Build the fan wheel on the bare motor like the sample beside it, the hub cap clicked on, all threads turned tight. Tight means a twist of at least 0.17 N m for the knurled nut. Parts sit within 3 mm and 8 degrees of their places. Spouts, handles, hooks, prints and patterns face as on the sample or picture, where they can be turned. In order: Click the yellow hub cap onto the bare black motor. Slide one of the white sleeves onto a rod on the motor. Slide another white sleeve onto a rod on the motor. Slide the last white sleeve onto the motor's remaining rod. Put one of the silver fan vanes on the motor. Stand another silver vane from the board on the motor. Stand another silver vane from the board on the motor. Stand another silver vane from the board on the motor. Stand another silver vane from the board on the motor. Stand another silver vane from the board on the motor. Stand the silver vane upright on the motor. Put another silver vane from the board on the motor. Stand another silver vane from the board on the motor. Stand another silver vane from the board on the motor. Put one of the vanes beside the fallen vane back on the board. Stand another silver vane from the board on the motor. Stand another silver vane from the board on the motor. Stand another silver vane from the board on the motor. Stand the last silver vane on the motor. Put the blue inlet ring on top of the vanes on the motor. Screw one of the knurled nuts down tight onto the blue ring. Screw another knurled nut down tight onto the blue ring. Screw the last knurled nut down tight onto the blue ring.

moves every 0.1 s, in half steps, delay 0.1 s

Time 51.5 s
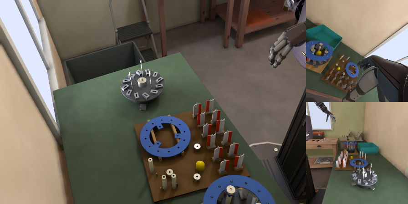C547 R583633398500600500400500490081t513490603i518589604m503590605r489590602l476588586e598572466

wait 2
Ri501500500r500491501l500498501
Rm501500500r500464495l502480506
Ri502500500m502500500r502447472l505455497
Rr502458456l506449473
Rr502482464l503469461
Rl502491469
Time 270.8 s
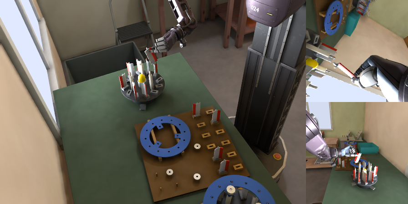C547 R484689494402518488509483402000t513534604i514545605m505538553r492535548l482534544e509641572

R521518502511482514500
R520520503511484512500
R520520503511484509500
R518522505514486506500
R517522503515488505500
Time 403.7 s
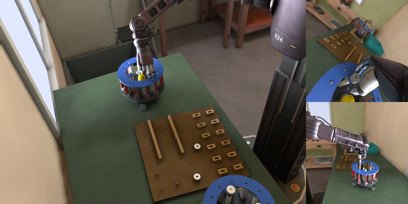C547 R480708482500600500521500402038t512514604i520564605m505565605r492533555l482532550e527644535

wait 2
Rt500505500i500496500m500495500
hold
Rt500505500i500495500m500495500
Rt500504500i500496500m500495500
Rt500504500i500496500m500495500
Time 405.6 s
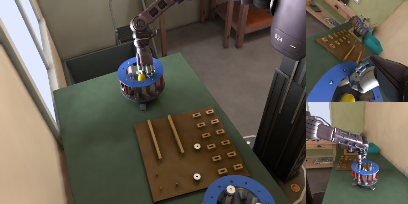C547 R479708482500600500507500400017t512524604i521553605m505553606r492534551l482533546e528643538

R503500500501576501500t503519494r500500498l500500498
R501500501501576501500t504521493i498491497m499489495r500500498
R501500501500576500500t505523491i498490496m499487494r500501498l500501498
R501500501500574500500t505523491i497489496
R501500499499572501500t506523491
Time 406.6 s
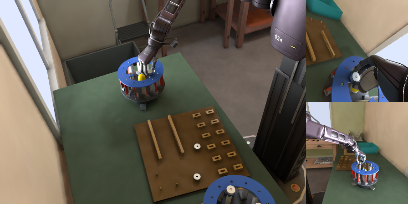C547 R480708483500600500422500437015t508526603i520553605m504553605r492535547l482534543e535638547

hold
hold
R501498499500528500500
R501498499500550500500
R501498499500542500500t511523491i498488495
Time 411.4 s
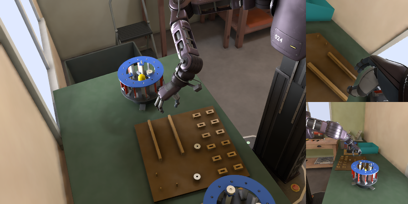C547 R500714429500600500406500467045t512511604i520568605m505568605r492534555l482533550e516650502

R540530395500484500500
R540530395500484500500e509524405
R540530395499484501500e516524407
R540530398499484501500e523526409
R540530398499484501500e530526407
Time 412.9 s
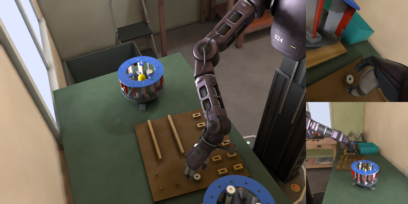C547 R520737377500600500419500442045t512511604i520568605m505568605r492534555l482533550e534666453

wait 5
R501500501
hold
hold
hold
R501514499t500505500i500495500m500495500
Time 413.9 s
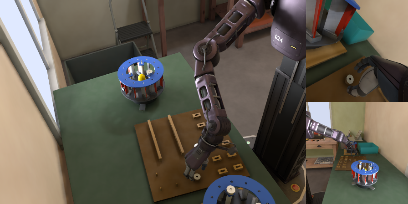C547 R520737376500600500419500442045t512511604i520568605m505568605r492534555l482533550e534667453

R501528499
R503532497t500505500i500495500m500495500
R504526499t500504500i500495500m500495500
R503516500t500503500i500495500m500495500
Rt500503500i500495500m500495500
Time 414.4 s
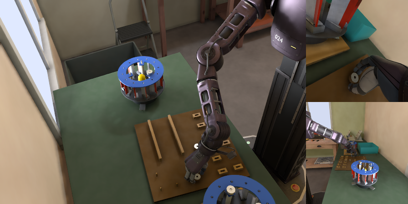C547 R520744376500600500419500442030t513517604i520560605m505560605r492534555l482533550e538670452

Rt500503500i500495500m500495500
Rt500504500i500495500m500495500
Rt500504500i500495500m500495500
Rt500504500i500495500m500495500
Rt500499500m499500500
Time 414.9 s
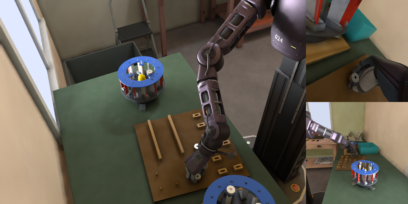C547 R520744376500600500419500442020t513521605i520553606m505553606r492534555l482533550e538671452

Rt500505499i499498499m500498499
Rt501511497i499497498m500496498r500500498l500500498
Rt501513497i499496498m500495498l501500498
Rt501509498i499496499m500496498r500500497
R501494499t501509498i499495499m500495498l501501498
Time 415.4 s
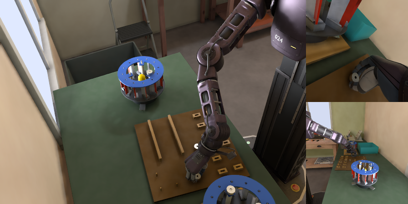C547 R520744376500600500419500442018t513522604i520553605m505553605r492534553l482533548e538671452

R501476499500494500500r500500498
R503456500500488500500t500510498r500500498l500500498e471470514
R501444501500478500500r500500498l500500498e461458520
R503440500500468500500r500500498
R503442500500462500500t501511497i500494498m499494498r500500498l500500498
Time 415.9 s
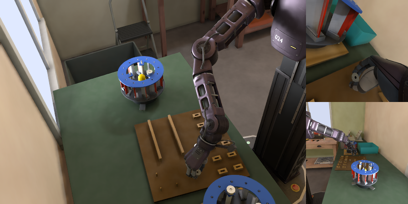C547 R520733376500600500428500430018t513522604i520553605m506553605r492534550l482533545e531663455

R503446500500462500500t501512497r500501498l500501498
R501448501500464500500t501513497
R503450500500466500500r500501499
R501458499500470500500r500501499l500501499
R501468499500478500500i498494498m500493497
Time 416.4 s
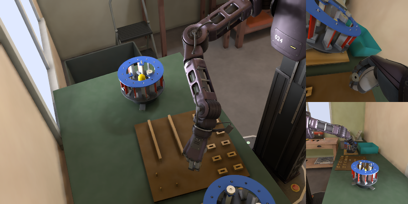C547 R520720376499600500454500411018t513522604i521552605m505553605r492535548l482535543e525654461

R503482500500488500500
hold
hold
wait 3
R504500499
hold
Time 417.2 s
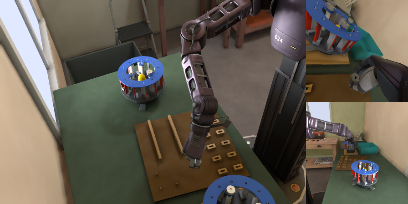C547 R520718376500600500459500409018t513522604i520553605m505552605r492535547l482535543e524652461

R503500500
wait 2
B499497502
B496488507
B493474513
B490461519
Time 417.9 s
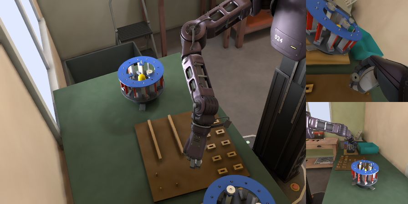C547 R521719377499600500460500408018t513522604i520553605m505552605r492535547l482535543e523652464

B487452524
B486446528
B485443530
B486444530
B486449527
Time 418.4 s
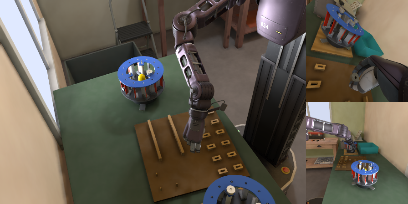C547 R521718395500600500469500405018t513522604i520553605m505552605r492535547l482535543e515652482

B488457522
B491467517
B495480511
hold
hold
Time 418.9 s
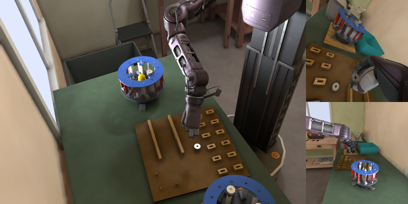C547 R520718407500600499475499403018t513522604i520553605m505552605r492535547l482535543e510652490

hold
hold
hold
hold
hold
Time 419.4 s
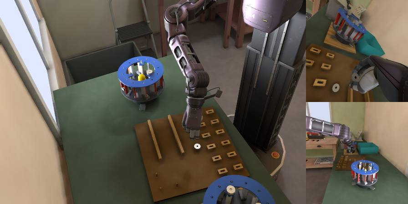C547 R521718406500600500475500403018t513522604i520553605m505552605r492535547l482535543e510652490

R504500499
hold
hold
R491492522500494500500
R479486548500488500500
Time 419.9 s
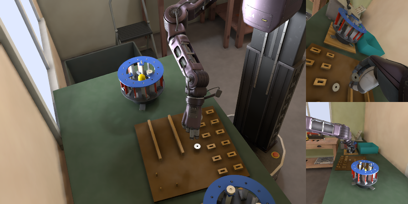C547 R521719406500600500476500403018t513522604i520553605m505552605r492535547l482535543e509652492

R465478573500482500500
R457474588500478500500
R454472594500476500500t500514496i499494499m500494498r499501499e454458594
R454472594500474500500e463454591
R454472594501474499500e471456591
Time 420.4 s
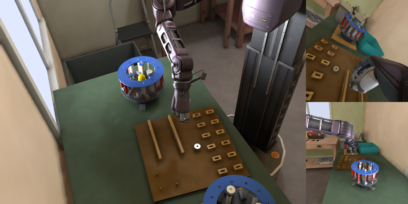C547 R510713426499600499493499400018t512522604i520553605m505553605r491536547l482535542e497644513

R454472594501476499500e480462589
R454472594501476499500
R454474594500476500500
R454474594500474500500
R454472594501474501500
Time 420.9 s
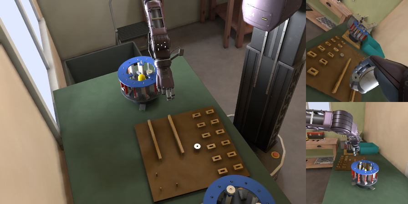C547 R497706451500600499515499401018t512523604i520553606m505553605r491536547l482535542e493637537

R454472594503474500500
R454474594501476499500t502513496
R454476591500476500500
R453480592501474501500
R453482595501474501500
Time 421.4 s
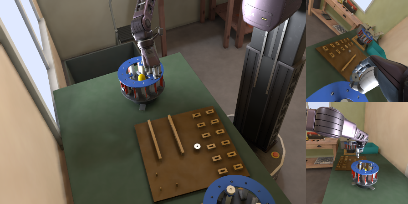C547 R484700475500600499536499407018t512523604i520553606m505553606r491536547l482535542e497638556

R453486595501474499500
R454492594501474499500e509498527
R457500588501476501500e505498517
R468514564501482501500e504504510
R482526536501490501500e500508500
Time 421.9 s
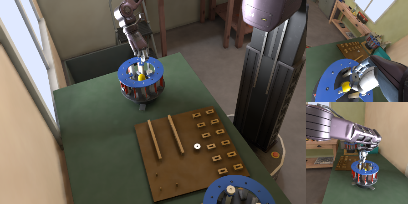C547 R471698499500600499556499417018t512523604i520553606m505553606r491536547l482535542e499639564

R494522514
hold
hold
hold
hold
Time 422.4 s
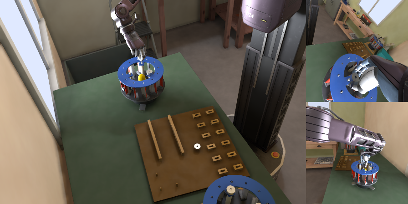C547 R470702502500600500558500419018t512523604i520553606m505553606r491536547l482535542e499640563

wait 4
R503498497
R502498496
hold
hold
R503498500
hold
R503500500
R506502500
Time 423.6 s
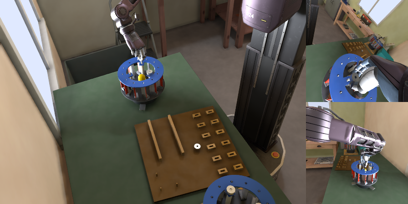C547 R469701501500600500558500419018t512523604i520553606m505553606r491536547l482535542e499640563

R506504500
R506506500
R504506499
R503504497
R502502496
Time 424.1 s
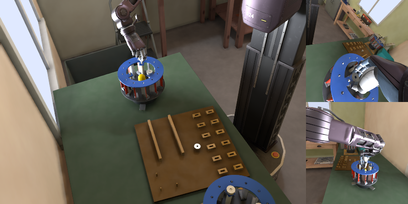C547 R470703502500600500558500419018t512523604i520553606m505553606r491536547l482535542e499640563

R502504496
R502504496
R501506499
R503504500
R503502500
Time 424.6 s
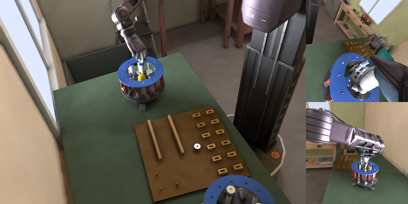C547 R470705501500600500558500419018t513523604i520553606m505553606r491536547l482535542e499641562

hold
hold
Rt502512497i499493497m500493497
hold
hold
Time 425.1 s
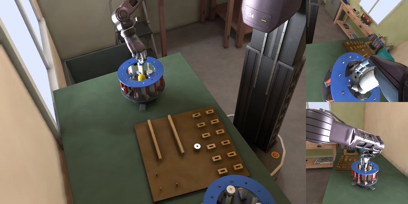C547 R470705501500600500558500419018t513523604i520553605m505553605r491536547l482535542e499641562

hold
R503504500
R503510500
R501510499
R501506499
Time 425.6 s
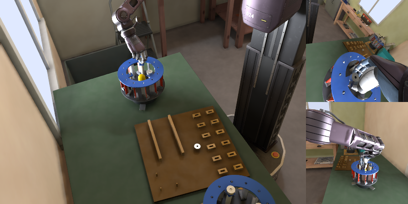C547 R470706501500600500558500419018t513522604i520553605m505552605r491536547l482535542e499642562

hold
R503500500500504500500
R503500500500528500500
R501500501500556500500t500512497
R501500501500582500500
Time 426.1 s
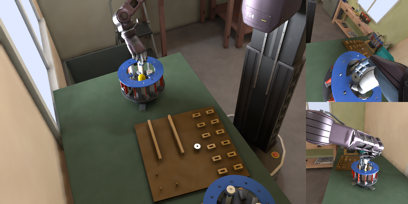C547 R470707501500600500547500412017t513523604i520553605m505552605r491536547l482535542e500641566

R501500501503596500500
R501500501503594500500e523478544
R500500500504584499500
R501500499506578497500
R501500499507578496500
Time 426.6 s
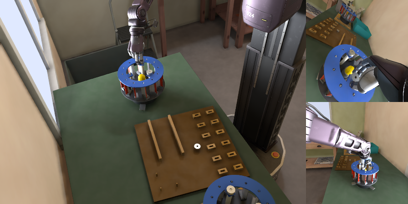C547 R470707501501600503472503404017t512523604i520553605m505553605r491536547l482535542e505637576

R500500500507580496500
R500500500507584496500
R501500501507598493500
R501500501507608490500
R501500501503616492500t502511497i499494499m500494498
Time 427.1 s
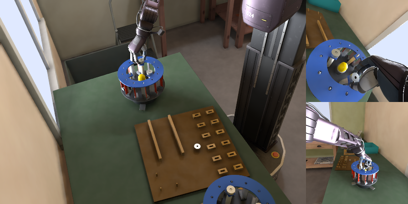C547 R470707501510599505413511452018t512523604i520553605m505553605r491536547l482535542e503638571

R503500503502616496500t502513497
R504500502501612499500m500494498e470488434
R506502500501606499500
R506500500501606499500i498493498
R507500502501614499500e478420396
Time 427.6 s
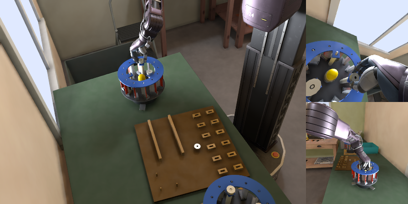C547 R470707502512599493412514546017t512523605i521552605m505552605r491536547l482535542e496632553

R506498500501616499500e488436404
R506498500501616499500e495462416
R506498500499606499500e497480433
R506498497499588499500t503514496i499494498e500488450
R504498499499558499500
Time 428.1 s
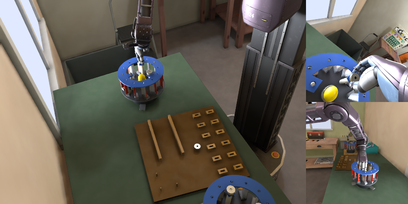C547 R470707502501599486489514598018t512522605i520552605m505552605r491536547l482535542e494622534

R503498497500526500500
R503498497500506500500
hold
hold
Rt502509498i499495499m500496499
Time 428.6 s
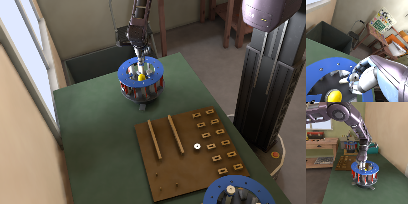C547 R470707502499599487507514599018t512523605i521553605m505553605r491536547l482535542e494622532

Rt501503500i500499500m500499500
R501496499t500499500i500501500m500501500
R501496499500496500500t500497500i500503500m500503500
R501494501500472500500t500495500i500506500m500506500
R500492503500444500500t500491499i500512499m500511499r500500501l500499501e504480516
R497492503499416501500t500494500i499509500r500498505l500498504e505476526
